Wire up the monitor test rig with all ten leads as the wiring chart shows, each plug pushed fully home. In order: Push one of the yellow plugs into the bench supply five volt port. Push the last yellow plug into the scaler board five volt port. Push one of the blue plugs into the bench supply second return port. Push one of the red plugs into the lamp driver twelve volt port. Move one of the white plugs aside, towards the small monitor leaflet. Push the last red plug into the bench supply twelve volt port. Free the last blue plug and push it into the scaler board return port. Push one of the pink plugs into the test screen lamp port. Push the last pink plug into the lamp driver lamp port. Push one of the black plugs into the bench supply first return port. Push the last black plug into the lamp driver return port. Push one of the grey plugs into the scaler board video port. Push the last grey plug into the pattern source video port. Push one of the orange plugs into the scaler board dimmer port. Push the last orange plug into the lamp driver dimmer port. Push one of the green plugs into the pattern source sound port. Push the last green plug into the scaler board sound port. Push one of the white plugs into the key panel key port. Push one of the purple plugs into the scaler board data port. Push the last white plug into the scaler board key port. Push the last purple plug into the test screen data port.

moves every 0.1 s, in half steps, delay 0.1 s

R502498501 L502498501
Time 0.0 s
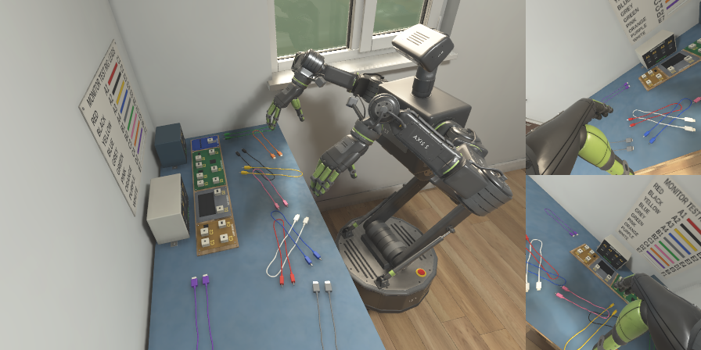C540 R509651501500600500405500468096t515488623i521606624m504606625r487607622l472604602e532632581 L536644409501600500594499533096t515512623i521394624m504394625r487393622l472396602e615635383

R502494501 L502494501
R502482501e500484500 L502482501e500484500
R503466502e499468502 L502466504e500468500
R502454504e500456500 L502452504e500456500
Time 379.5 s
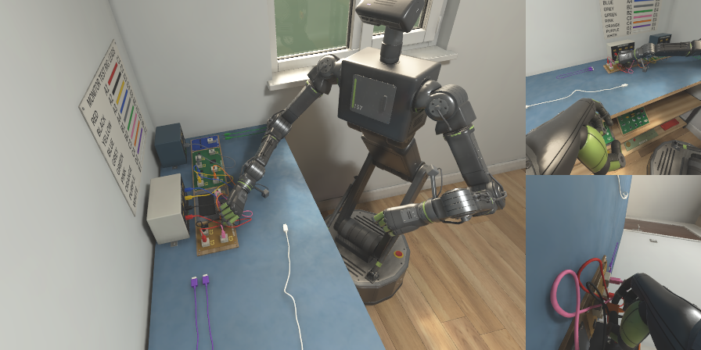C540 R442713444416549476521487403004t515534607i518559609m507546562r490543556l478542551e502686549 L579691414493586550599500514015t517474607i517432608m507456574r490460566l479461560e658688429

R499516504500500497500
R500518507498500496500
R500520507
hold
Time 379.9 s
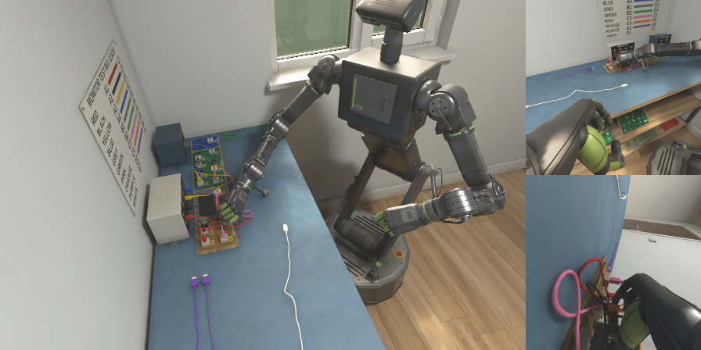C540 R442713444417550475521485403004t514534607i518559609m507546562r490543556l478542551e502687550 L579691414493586550599500514015t517474607i517432608m507456574r490460566l479461560e658688429

R499516504501502498500
hold
hold
R498518506500500500500
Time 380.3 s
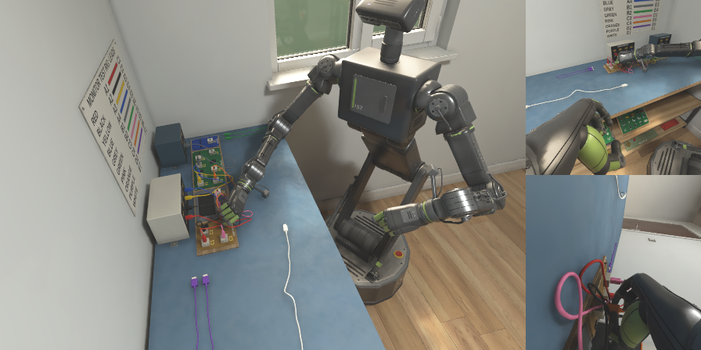C540 R442713444417550475520485403004t514534607i518559610m507546562r490543556l478542551e503687549 L579691414493586550599500514015t517474607i517432608m507456574r490460566l479461560e658688429

hold
R498520506
R497522505
R498522506
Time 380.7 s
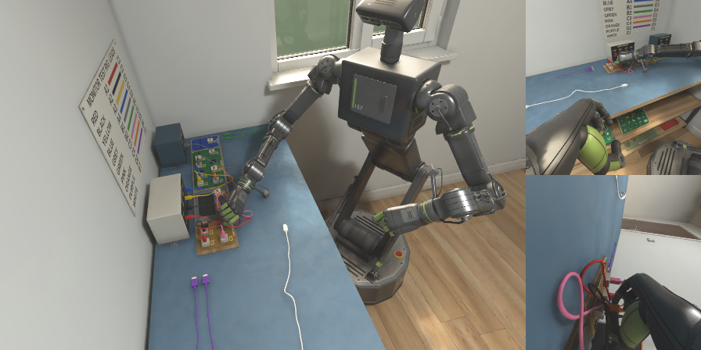C540 R442713444417549474521484403004t514534606i518559610m507546562r490543556l478542551e503687550 L579691414493586550599500514015t517474607i517432608m507456574r490460566l479461560e658688429

R498522506
hold
hold
R498520506502502501500
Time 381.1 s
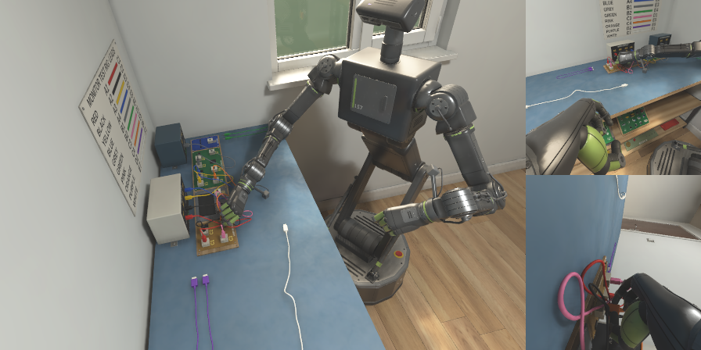C540 R442714444417549474521484403004t514534607i518559610m507546562r490543556l478542551e503687550 L580691414493586550599500514015t517474607i517432608m507456574r490460566l479461560e658688429

R498518506
R499518504503500502500
R499520504
hold
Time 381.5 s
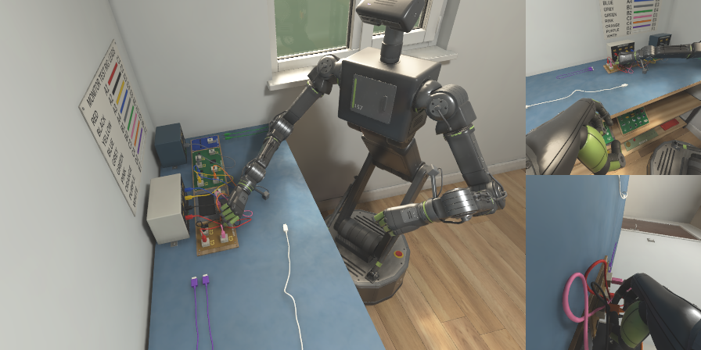C540 R442714444416548474521485403004t514534607i518559610m507546562r490543556l478542551e504688549 L579691414493586550599500514015t517474607i517432608m507456574r490460566l479461560e658688429

hold
hold
R499518504502502497500
R499516504503502495500
R499510502508500496500
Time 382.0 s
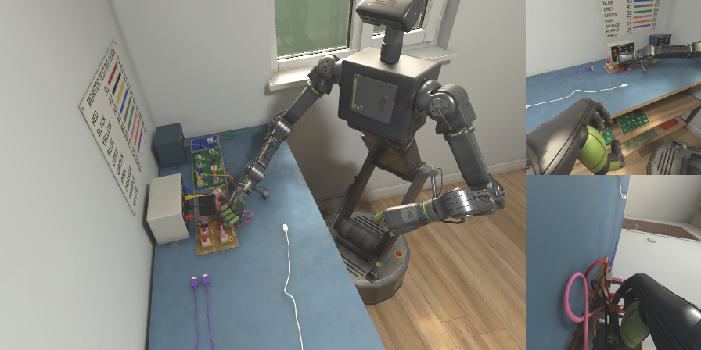C540 R442714444416549475520485403004t514534607i518559610m507546562r490543556l478542551e504688549 L579691414493586550599500514015t517474607i517432608m507456574r490460566l479461560e658688429

R499502502510500500500
R500496500513500502500
R500492500513500502500
R500490500509500501500
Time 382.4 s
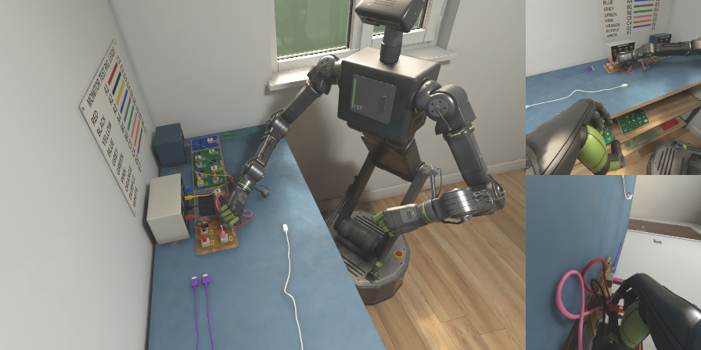C540 R442714444416551479520493402004t515533607i519559610m507546562r490543556l478542551e500685548 L579691414493586550599500514015t517474607i517432608m507456574r490460566l479461560e658688429

R500492500503500502500
hold
hold
R500496503m500499501
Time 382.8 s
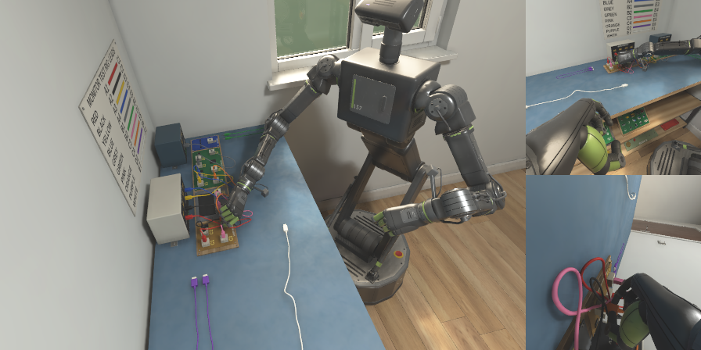C540 R442714444416550480520495402004t517533607i519559610m507546562r490543556l478542551e500684548 L579691414493586550599500514015t517474607i517432608m507456574r490460566l479461560e658688429

R500498503t503519489i503482487m500499503r500499501l501499501
Rt502506496i501496495m500498507r500499504l501498505
Rt501496499i499506498m500500508r500498505
R503498502t501494499i499508498m500500506r500498507
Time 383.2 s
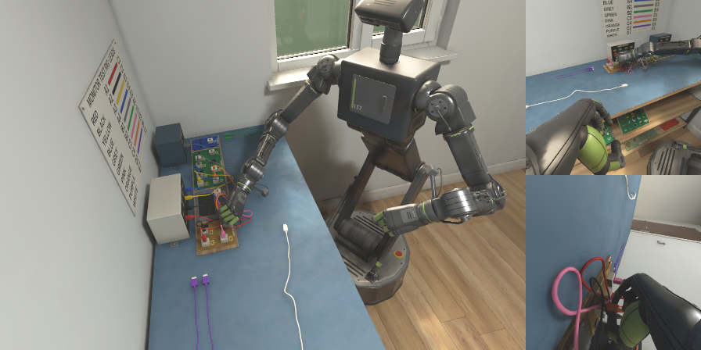C540 R442714444416550480520495402004t517533606i519560608m507544569r490542560l478540555e500684548 L579691414493586550599500514015t517474607i517432608m507456574r490460566l479461560e658688429

R506496502t500494500i498508499m500500506l500500502
R509494504i499504500r500499503l500500502
R513488506t500500501r500500502
R521482508t500501500l500500502
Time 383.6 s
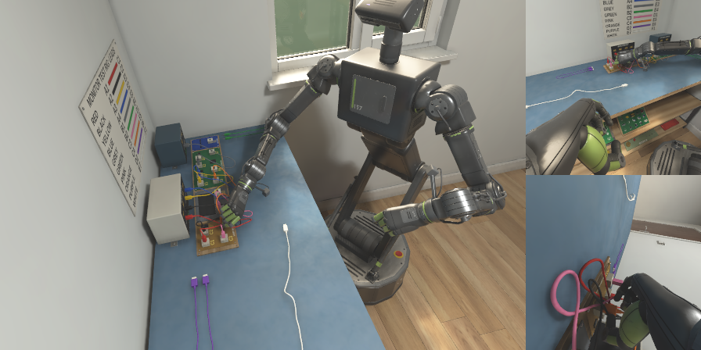C540 R443713444416550480521495402014t517527606i517567607m507544574r490540565l478540557e500684549 L579691414493586550599500514015t517474607i517432608m507456574r490460566l479461560e658688429

R527478510i500499501r500500501
R520484507l501500501
Ri500499500l501499501
hold
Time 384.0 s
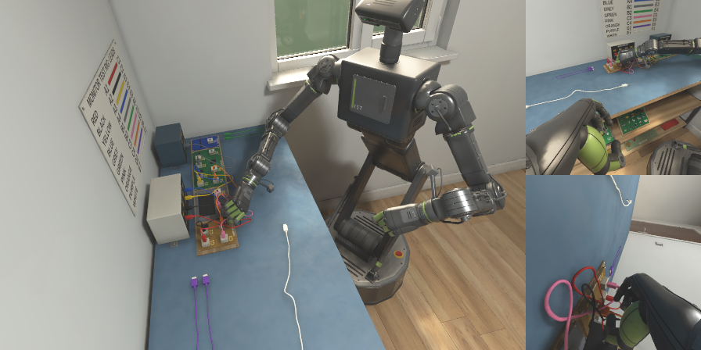C540 R447710445416550480520495402012t517528606i517567608m507544575r490540566l478540559e501685551 L579691414493586550599500514015t517474607i517432608m507456574r490460566l479461560e658688429

hold
hold
R517482507t500501500
R535466510t500504499i501496499m500500499r500500499l500500499
R550448513t500502500i500497500r500500499l501500500
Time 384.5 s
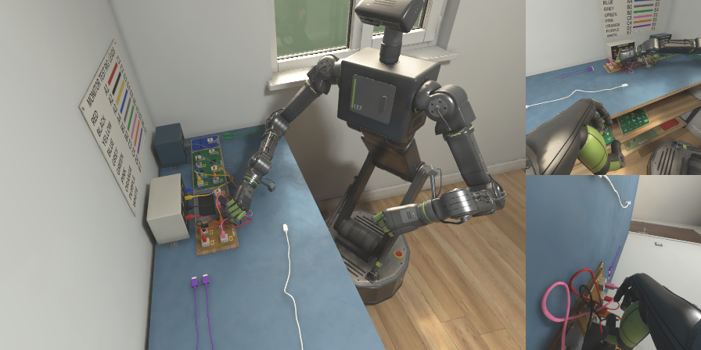C540 R451707446416550480521495402010t517529606i518565607m507544574r490540566l479539559e501685552 L579691414493586550599500514015t517474607i517432608m507456574r490460566l479461560e658688429

R558440514t501505498i501494498m500500498l500500499
R557442516t500499500i500500501m499500500r500500501l500500501
R548450515t501503499i501496499m500500499r500500499l500500499
R529470508t500498501i500502501m500500501r500500501l500500501
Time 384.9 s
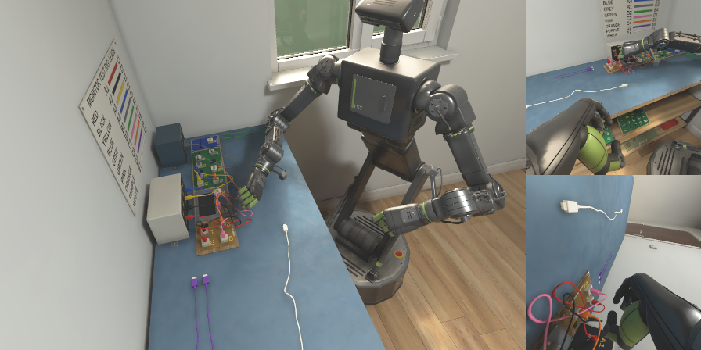C540 R462696448416550480521495402006t518532605i518562607m506544573r490540566l479539559e501686555 L579691414493586550599500514015t517474607i517432608m507456574r490460566l479461560e658688429

hold
hold
R499498502
B500500502
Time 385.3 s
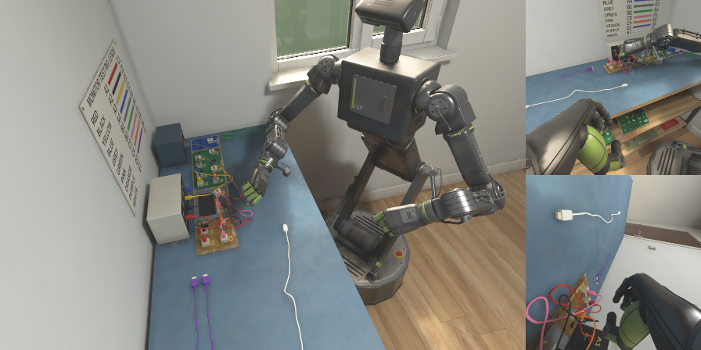C540 R464694448416550480521495402008t518530606i518563608m506544574r490540567l478539560e501686555 L579691414493586550599500514015t517474607i517432608m507456574r490460566l479461560e658688429

B500500511
B501499527
B501498545
B502498556
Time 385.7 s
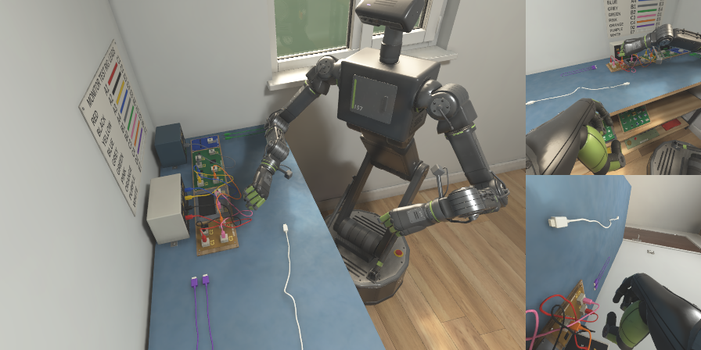C540 R468694441417550475526495404008t518530606i518563608m506544574r490540567l478539560e499686551 L585691413491586550598500519015t517474607i517432608m507456574r490460566l479461560e661688431

B502498559
B502499554
B501499542
B500499524
